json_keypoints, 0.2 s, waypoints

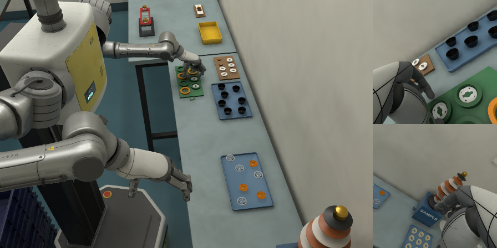R 419 -377 1241, 5 1 -100, 98 18 5, 104, tips 9 -10 133, 25 112 135, 7 113 135, -11 113 131. L 353 574 821, 7 -5 -100, -96 -29 -6, 22, tips 15 -24 122, 17 -78 124, 7 -47 78, -11 -44 69. Base. Camera 577 -823 1920, -14 69 -71, 99 16 -3
{"right": {"points": [413.1, -377.4, 1361.2, 358.5, -387.8, 1238.1, 480.0, -365.4, 1244.5], "thumb": [8.8, -10.0, 133.1], "index": [24.9, 112.3, 134.9], "middle": [6.5, 112.7, 135.3], "ring": [-11.4, 113.1, 131.3]}, "left": {"points": [344.1, 579.9, 940.8, 332.7, 567.6, 820.1, 373.3, 579.9, 822.5], "thumb": [15.3, -23.8, 122.4], "index": [16.9, -78.0, 123.9], "middle": [6.8, -46.8, 78.0], "ring": [-10.8, -43.7, 69.2]}, "base": [0.0, 0.0, 0.000]}

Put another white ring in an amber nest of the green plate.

{"right": {"points": [413.0, -377.5, 1361.2, 358.4, -387.9, 1238.1, 479.9, -365.5, 1244.6]}, "left": {"points": [344.1, 579.1, 942.2, 332.5, 566.8, 821.4, 373.7, 579.3, 823.9], "thumb": [15.3, -22.9, 122.4], "index": [16.8, -78.6, 123.9], "middle": [6.9, -46.8, 79.7], "ring": [-10.8, -43.2, 70.9]}}
